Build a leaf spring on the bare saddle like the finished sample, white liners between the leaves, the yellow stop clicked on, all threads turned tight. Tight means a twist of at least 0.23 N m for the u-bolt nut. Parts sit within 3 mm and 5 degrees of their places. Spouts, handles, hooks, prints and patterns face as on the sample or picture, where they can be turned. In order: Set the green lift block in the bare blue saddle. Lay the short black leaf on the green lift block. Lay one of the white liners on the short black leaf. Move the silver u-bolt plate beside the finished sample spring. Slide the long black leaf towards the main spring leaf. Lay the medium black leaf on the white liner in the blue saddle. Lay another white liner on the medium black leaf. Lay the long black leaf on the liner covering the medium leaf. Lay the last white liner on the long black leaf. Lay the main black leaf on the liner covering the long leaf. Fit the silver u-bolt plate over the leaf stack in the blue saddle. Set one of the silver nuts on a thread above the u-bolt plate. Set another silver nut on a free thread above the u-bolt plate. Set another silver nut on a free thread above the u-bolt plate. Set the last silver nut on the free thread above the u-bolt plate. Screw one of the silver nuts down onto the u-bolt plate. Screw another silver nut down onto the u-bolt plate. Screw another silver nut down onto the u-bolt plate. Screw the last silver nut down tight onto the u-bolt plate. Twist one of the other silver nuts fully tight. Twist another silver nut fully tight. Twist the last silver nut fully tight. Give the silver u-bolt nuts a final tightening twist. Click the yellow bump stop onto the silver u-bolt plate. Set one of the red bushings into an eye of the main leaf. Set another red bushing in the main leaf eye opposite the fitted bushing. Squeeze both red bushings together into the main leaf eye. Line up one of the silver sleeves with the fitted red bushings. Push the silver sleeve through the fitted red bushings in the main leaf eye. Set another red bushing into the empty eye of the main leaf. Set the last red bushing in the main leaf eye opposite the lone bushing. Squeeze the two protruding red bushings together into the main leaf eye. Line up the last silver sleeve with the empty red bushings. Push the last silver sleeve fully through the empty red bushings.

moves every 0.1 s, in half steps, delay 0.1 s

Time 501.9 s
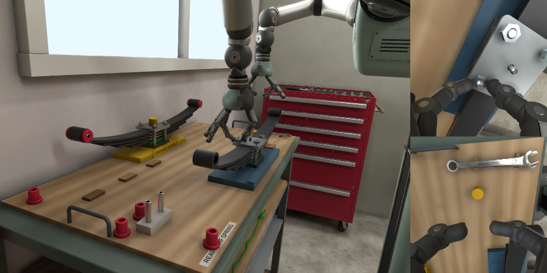C515 R557536574500600500591500459023t500479628i523598633m500520631r477602629e618437603 L525555472509600504598492484016t500519645i523406637m500485645r477413641e506436412

Lt500501499m500497500
Lt500501499
L501500497
Lt500501500m500498501
hold
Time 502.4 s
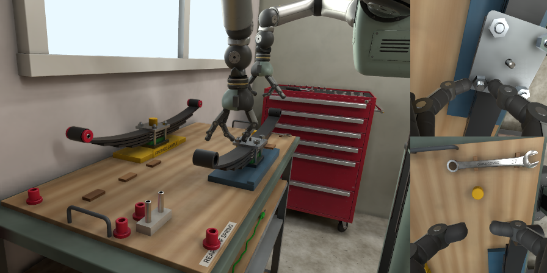C515 R556536574500600500591500459023t500479628i523598633m500520631r477602629e618437603 L525555472508600504597493477021t500521644i523406637m500482646r477413641e506436412

hold
Lm500501500
L501500497
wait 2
L501498497497466499500t500499500
L501498497495432498500
L501500497494412496500e498514495
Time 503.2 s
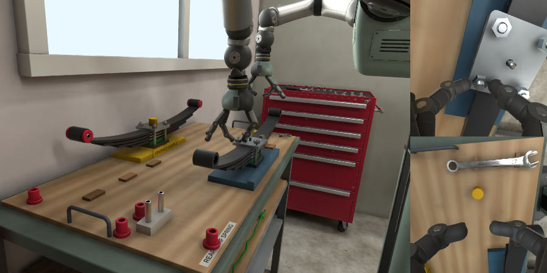C515 R556536574500600500591500459023t500479628i523598633m500520631r477602629e618437603 L525555472508600504600492494020t500521644i523406637m500483646r477413641e505437411

L502500499494402496500
L504500498491398495500
L503500497491398495500
L501500497492398497500e497516493
